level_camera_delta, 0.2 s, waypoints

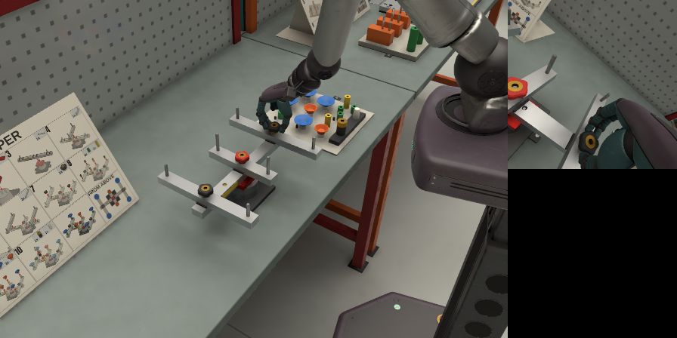R 48 784 1079, 0 100 0, -85 0 53, 26, tips 15 24 124, 23 66 125, 6 64 125, -11 43 56, -22 42 51. Base. Camera 909, 0 65 76, 100 0 0

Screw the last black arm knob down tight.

R502501499500574499485t503522494i499493498m500492497r500500500l501499501
